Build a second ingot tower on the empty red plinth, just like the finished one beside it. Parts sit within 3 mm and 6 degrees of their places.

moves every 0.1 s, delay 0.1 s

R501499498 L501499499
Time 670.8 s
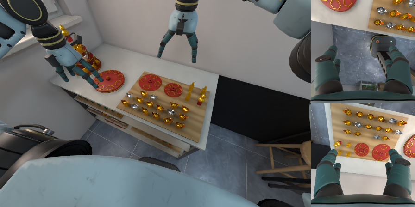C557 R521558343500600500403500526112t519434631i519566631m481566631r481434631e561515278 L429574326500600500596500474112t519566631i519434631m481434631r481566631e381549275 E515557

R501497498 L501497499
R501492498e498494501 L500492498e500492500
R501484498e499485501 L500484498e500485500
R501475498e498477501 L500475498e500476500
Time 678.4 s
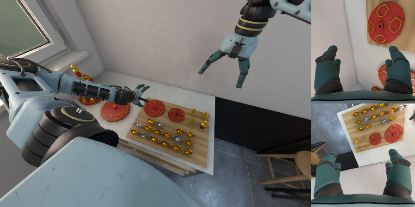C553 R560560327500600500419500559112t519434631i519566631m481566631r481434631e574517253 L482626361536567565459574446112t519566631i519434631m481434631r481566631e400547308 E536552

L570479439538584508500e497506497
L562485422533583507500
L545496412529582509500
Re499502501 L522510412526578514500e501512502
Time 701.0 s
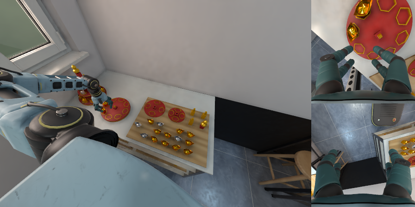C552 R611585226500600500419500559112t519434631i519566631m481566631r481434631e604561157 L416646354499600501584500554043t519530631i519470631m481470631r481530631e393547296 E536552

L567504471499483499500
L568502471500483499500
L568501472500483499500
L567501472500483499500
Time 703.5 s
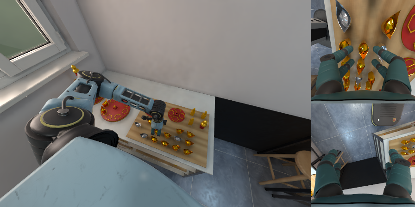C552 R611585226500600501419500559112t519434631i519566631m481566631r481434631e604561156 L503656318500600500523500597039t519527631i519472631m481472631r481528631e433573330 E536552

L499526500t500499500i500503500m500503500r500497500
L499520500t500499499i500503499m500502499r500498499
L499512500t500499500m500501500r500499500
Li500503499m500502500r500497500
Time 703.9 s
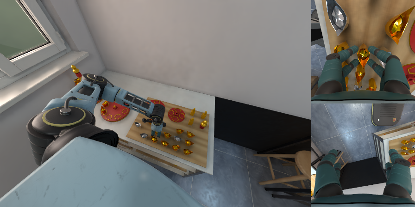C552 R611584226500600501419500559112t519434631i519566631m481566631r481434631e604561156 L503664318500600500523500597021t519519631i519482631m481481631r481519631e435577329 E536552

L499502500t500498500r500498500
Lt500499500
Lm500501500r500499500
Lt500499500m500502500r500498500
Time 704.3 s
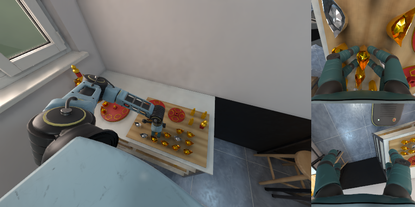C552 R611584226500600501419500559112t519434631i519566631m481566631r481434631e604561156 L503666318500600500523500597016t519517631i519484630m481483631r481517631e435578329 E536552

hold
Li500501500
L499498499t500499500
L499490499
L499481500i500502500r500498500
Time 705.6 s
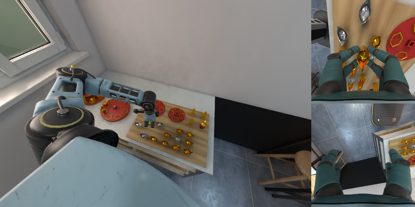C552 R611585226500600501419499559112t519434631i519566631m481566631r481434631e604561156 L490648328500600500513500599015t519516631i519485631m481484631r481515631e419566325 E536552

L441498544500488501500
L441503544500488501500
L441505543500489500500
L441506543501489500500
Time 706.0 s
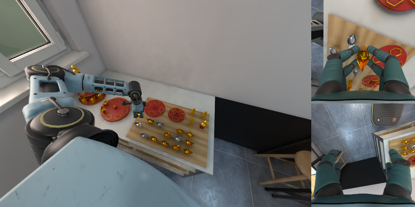C552 R611584226500600501419500559112t519434631i519566631m481566631r481434631e604561156 L472647342500600499500501600015t519516631i519485631m481484631r481515630e408559318 E536552

L441505543501489500500
L441505544501489501500
L442505544501489501500
L442505544501488501500
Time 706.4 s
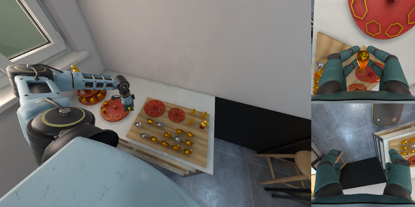C552 R611584226500600501419500559112t519434631i519566631m481566631r481434631e604561156 L453649356501600499488501599015t519516631i519485631m481484631r481515630e403555313 E536552

L442505544501488501500
L442505543501488501500
L442506543501489500500
L443507542501489500500
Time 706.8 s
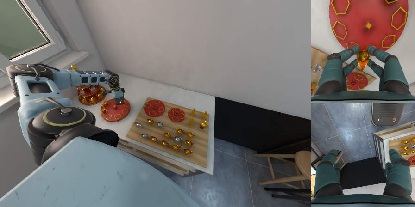C552 R611584226500600501419500559112t519434631i519566631m481566631r481434631e604561156 L435651371500600499475501597015t519516631i519485631m481484631r481515630e404556314 E536552

L447510539501490501500e519515517
L454514534501491501500e525517521
L466517525501493501500e525518518
L478517517501495501500
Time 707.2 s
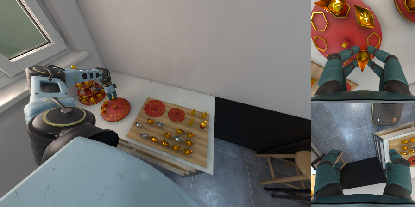C552 R611584226500600501419500559112t519434631i519566631m481566631r481434631e604561156 L417654384501600499463501593015t519516631i519485631m481484631r481515630e409561319 E536552

L489514508
L496511503
L499506500501499501500
hold
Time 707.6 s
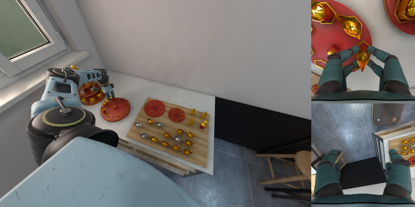C552 R611584226500600501419500559112t519434631i519566631m481566631r481434631e604561156 L412660388501600499459501591015t519516631i519485631m481484631r481515630e416566323 E536552

hold
hold
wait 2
L501499499
hold
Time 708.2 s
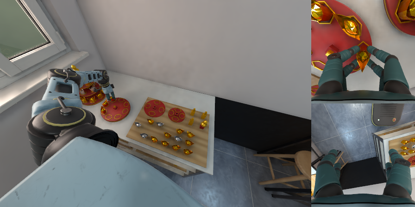C552 R611584226500600501419500559112t519434631i519566631m481566631r481434631e604561156 L412660389500600500459500591015t519516631i519485631m481484631r481515630e416566323 E536552

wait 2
L500503499500498500500
L500507499500497500500
L500509499500496500500
L501508499
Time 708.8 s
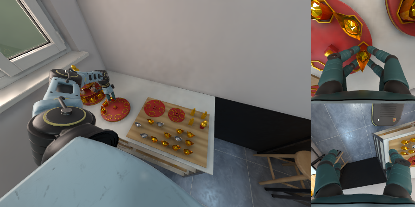C552 R611584226500600501419500559112t519434631i519566631m481566631r481434631e604561156 L412661389500600500457500590015t519516631i519485631m481484631r481515630e416567323 E536552

L500506499
hold
hold
hold
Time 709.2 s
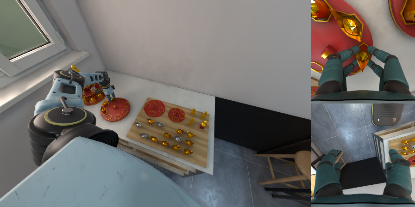C552 R611584226500600501419500559112t519434631i519566631m481566631r481434631e604561156 L412663388500600500455500589015t519516631i519485631m481484631r481515630e418569323 E536552

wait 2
Lt500501500i500499500m500499500r500501500
Lt500504500i500496500m500496500r500504500
L500496499t500506500i500494500m500494500r500506500
L500490499t500512500i500487500m500487500r500513500
L500477499t500510500i500488500
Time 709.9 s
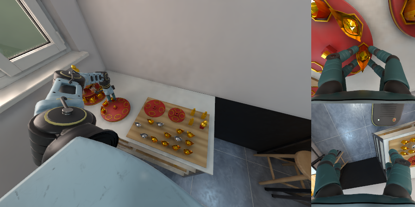C552 R611584226500600501419500559112t519434631i519566631m481566631r481434631e604561156 L412663389500600500455500589021t519520631i519482631m481481631r481518631e418569323 E536552

L502466497t500507500
L509459490500504500500i500496500r500504500
L518459481500508500500
L529467470500512500500
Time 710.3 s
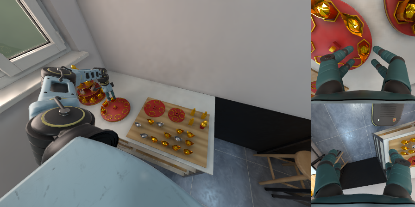C552 R611584226500600500419500559112t519434631i519566631m481566631r481434631e604561156 L413655388500600500456500590043t519530631i519471631m481470631r481529631e412563321 E536552

L539478462500514500500
L546491455499516499500
L549500452499517499500
L551504450499517499500
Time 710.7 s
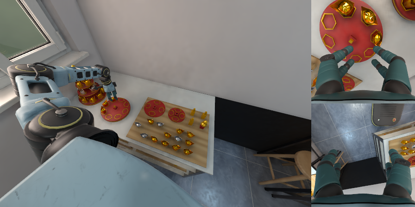C552 R611584226500600500419500559112t519434631i519566631m481566631r481434631e604561156 L424646378499600501469499595043t519530631i519470631m481470631r481529631e403555313 E536552

L552504449499517499500
L552503448499517499500
L552501448499517499500
L552501447499517499500
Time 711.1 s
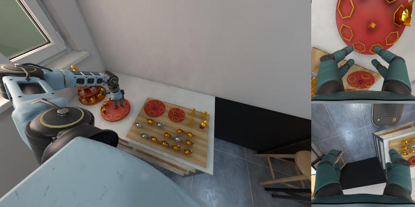C552 R611585226500600500419500559112t519434631i519566631m481566631r481434631e604561156 L440647362499600501488499599043t519530631i519470631m481470631r481529631e400553309 E536552

L553501448499517499500
L552501448499517500500
L552501448499517500500
L552500449499517500500
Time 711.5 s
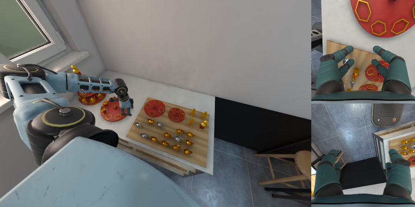C552 R611585226500600500419500559112t519434631i519566631m481566631r481434631e604561156 L457648346499600501507499600043t519530631i519470631m481470631r481529631e401554311 E536552

L551500449499517499500
L551500449499517499500e523518523
Re499496498 L551500449499517499500
L551501449500517499500
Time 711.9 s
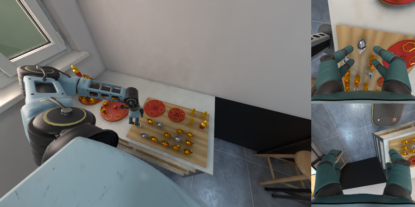C552 R611585226500600500419500559112t519434631i519566631m481566631r481434631e604561156 L473648329499600500526500597043t519530631i519470631m481470631r481529631e406559316 E536552

L550503450500517500500
L546506454500515500500
L540510460500514500500
L529514470499510499500
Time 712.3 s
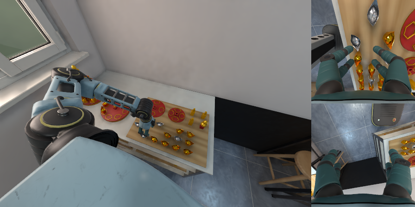C552 R611585226500600500419500559112t519434631i519566631m481566631r481434631e604560156 L490649313499600501543500590043t519530631i519470631m481470631r481529631e420567326 E536552

L519516480499507499500
L509514489499504499500
L503510495
L500506498
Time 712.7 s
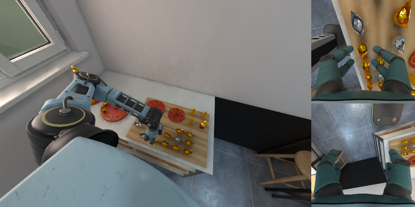C552 R611585226500600501419500559112t519434631i519566631m481566631r481434631e603560156 L498654305499600500552500585043t519530631i519470631m481470631r481529631e429574328 E536552

hold
hold
hold
hold
hold
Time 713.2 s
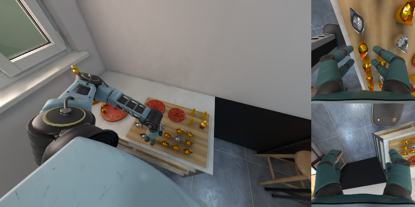C552 R611585226500600501419500559112t519434631i519566631m481566631r481434631e603560156 L498656305500600500553500585043t519530631i519470631m481470631r481529631e430575328 E536552

L499500500
L498500500
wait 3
L499510500501502500500t500494500i500506500m500506500r500495500
L499521500501503500500t500488500i500512500m500512500r500489500
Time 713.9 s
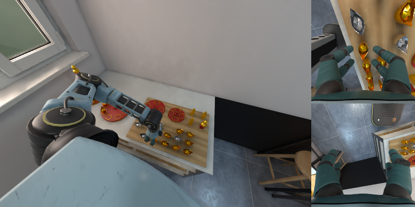C552 R611585226500600501419500559112t519434631i519566631m481566631r481434631e603560156 L498656305500600500553500585043t519530631i519471631m481470631r481529631e430575328 E536552

L499527500500503500500t500488500i500512500m500512500r500489500
L499526500500503500500t500498500i500502500m500502500r500498500
L499519500t500499499i500503499m500503499r500497499
L499512500t500497500i500504500m500504500r500496500
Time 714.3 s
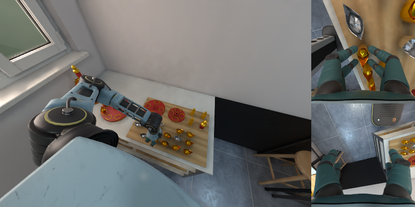C552 R611585226500600501419500559112t519434631i519566631m481566631r481434631e603560156 L498664305499600500555500583023t519520631i519480631m481480631r481521631e431578328 E536552

L499506500r500496500
Lr500497501
Li500502500m500502500r500498500
Lt500499499i500503499m500503499r500498499
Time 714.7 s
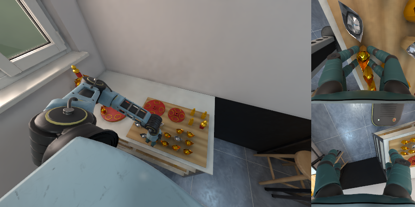C552 R611585226500600501419500559112t519434631i519566631m481566631r481434631e603560156 L498666305499600500556500583016t519516631i519484631m481484631r481517631e432579328 E536552

L499500499t500498499r500498499
hold
Lt500499500
L499498500
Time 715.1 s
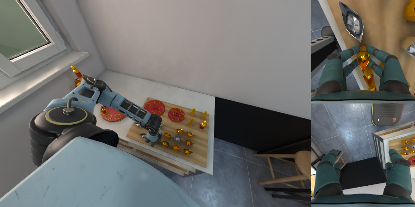C552 R611585226500600501419500559112t519434631i519566631m481566631r481434631e603560156 L498666305500600500556500583014t519515630i519485630m481485630r481516630e432579328 E536552

L499490500e499493503
L499480500
L499471502
L500465506
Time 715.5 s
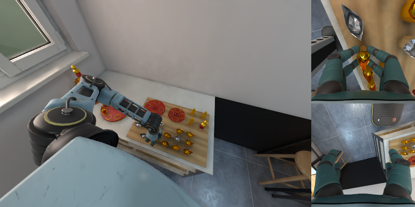C552 R611585226500600501419500559112t519434631i519566631m481566631r481434631e603560156 L498662305500600500556500583014t519515631i519485630m481485630r481516630e432577328 E536552

L500465521500499500500
L501468537500498500500
L500472553500497500500
L499476562500497500500
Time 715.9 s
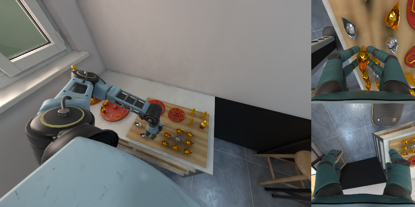C552 R611585226500600501419500559112t519434631i519566631m481566631r481434631e603560156 L498652313500600500555500584014t519515631i519485630m481485630r481516630e428572329 E536552

L497481567500497500500
L495486570500497500500i500501500m500501500
L493492571500497500500
L489498572501497500500
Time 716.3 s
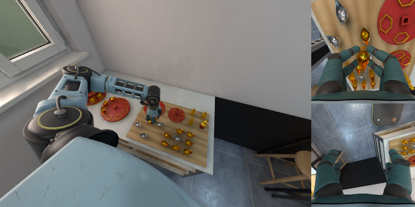C552 R611585226500600501419500559112t519434631i519566631m481566631r481434631e604560156 L497646334500600499552501585014t519515631i519485631m481485631r481516630e425567329 E536552

L485502571501497500500
L479505569501497500500
L472506565501497500500e503497502
L464507561501497500500
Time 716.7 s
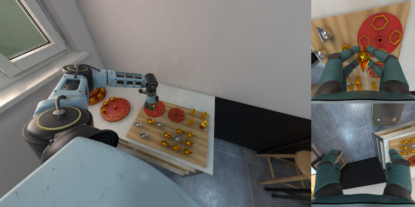C552 R611585226500600501419500559112t519434631i519566631m481566631r481434631e603560156 L493647357500600499549501587014t519515631i519485631m481485631r481516630e426566329 E536552

L454507552502496500500
L444506542502496500500
L435506527
L430505513501497500500
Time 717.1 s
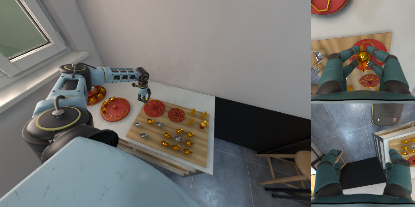C552 R611585226500600501419500559112t519434631i519566631m481566631r481434631e603560156 L478649374500600499546500589014t519515631i519485631m481485631r481516630e425565329 E536552

L429504498501497500500
L429504487500497500500
L431503477500497500500
L433503471500497501500
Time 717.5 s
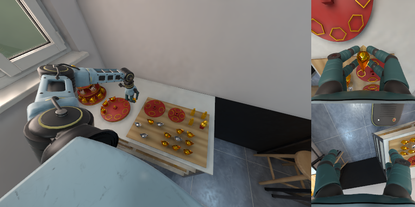C552 R611585226500600501419500559112t519434631i519566631m481566631r481434631e604560156 L453651373501600500543500590014t519515631i519485631m481485631r481516630e410560320 E536552

L435504466500496501500
L437505463
L439506461500496500500
L441508459e476480466
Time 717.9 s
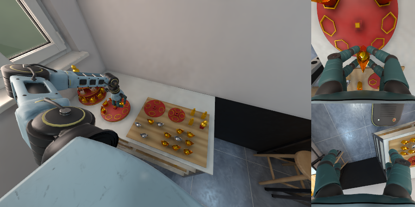C552 R611585226500600501419500559112t519434631i519566631m481566631r481434631e604560156 L435652364500600501540499592014t519515631i519485631m481485631r481516630e402555312 E536552

L446509460499497500500
L453511464499497500500
L465514472
L476515481
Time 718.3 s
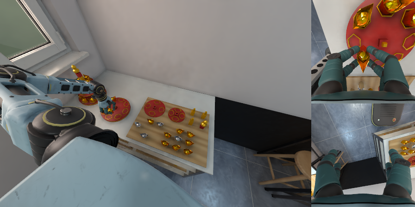C552 R611584226500600501419500559112t519434631i519566631m481566631r481434631e604560156 L418655352500600500536500593014t519515631i519485631m481485631r481516630e395548302 E536552

L487514490500499500500
L494510495
L498506498
hold
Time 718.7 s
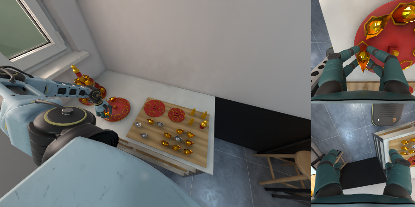C552 R611584226500600501419500559112t519434631i519566631m481566631r481434631e604560156 L413659349500600500535500594014t519515631i519485631m481485631r481516630e395548300 E536552

hold
Li500502499
hold
hold
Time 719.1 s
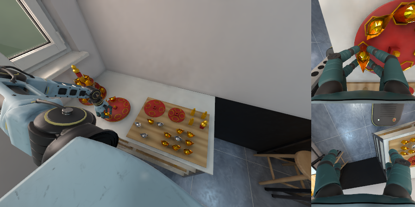C552 R611584226500600501419500559112t519434631i519566631m481566631r481434631e604560156 L413660348500600500535500594013t519515631i519485630m481485631r481516630e395548301 E536552

Li500501500
hold
L501499499
hold
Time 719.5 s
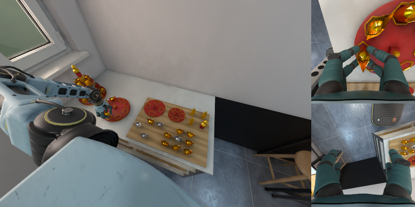C552 R611584226500600501419500559112t519434631i519566631m481566631r481434631e604560156 L413660348500600500535500594014t519515631i519485631m481485631r481516630e395548301 E536552

hold
hold
L500504499
L500508499500501500500
L500510499
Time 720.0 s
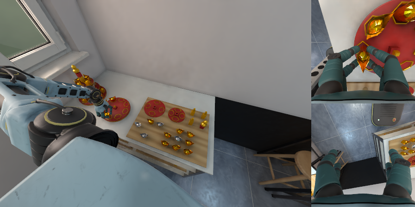C552 R611584226500600501419500559112t519434631i519566631m481566631r481434631e604560156 L413660348500600500535500594014t519515631i519485631m481485631r481516630e395548301 E536552

L500509499
L500506499
L500504499
Lr500499500
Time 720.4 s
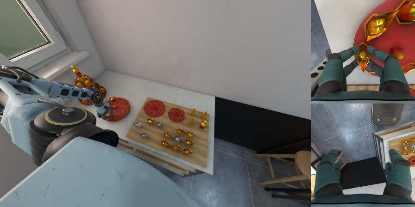C552 R611584226500600501419500559112t519434631i519566631m481566631r481434631e604560156 L413663348500600500536500593014t519515631i519485631m481485631r481516630e396549302 E536552

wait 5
Lt500501500i500499500m500499500r500501500
Lt500504500i500496500m500496500r500504500
L500497499t500506500i500494500m500494500r500506500
L500491499t500513500i500486500m500487500r500513500
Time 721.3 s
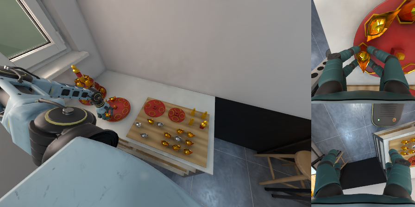C552 R611584226500600501419500559112t519434631i519566631m481566631r481434631e604560156 L413664348500600500536500593016t519517631i519484631m481484631r481517631e396550303 E536552

L501480499r500510500
L506470497
L518464493500501500500i500496500m500496500r500503500
L533465488
